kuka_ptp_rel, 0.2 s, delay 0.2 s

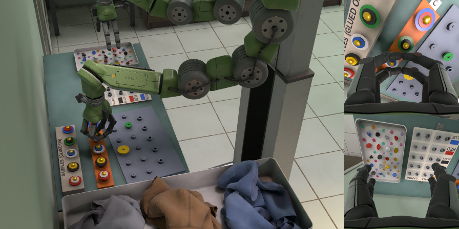R joints 35 -29 97 46 117 151 -8, 394 -419 165, 0 0 -100, 0 100 0, 126, tips 18 -74 147, 18 74 147, -18 74 147, -18 -74 147. L joints -22 15 46 39 43 -124 92, 560 3 56, 1 0 -100, -89 -46 -1, 0, tips 18 7 131, 18 -7 131, -18 -7 131, -18 7 131. Torso joints 716. Base. Camera 803 1208 1174, -30 -70 -65, -92 38 0

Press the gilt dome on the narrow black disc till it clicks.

R: PTP_REL {A1 0.08, A2 -0.20, A3 0.12, A4 0.13, A5 0.02, A6 0.01, A7 -0.08}
L: PTP_REL {A1 -0.08, A2 -0.02, A3 -1.05, A4 0.10, A5 -0.91, A6 1.55, A7 -0.81}
L: GRIP(0.4)
L: SET_thumb({thumb_x 0.0, thumb_y 2.3, thumb_z 1.3})
L: SET_index({index_x 0.0, index_y -3.1, index_z 2.7})
L: SET_middle({middle_x 0.0, middle_y -2.7, middle_z 2.1})
L: SET_ring({ring_x 0.0, ring_y 2.8, ring_z 2.2})
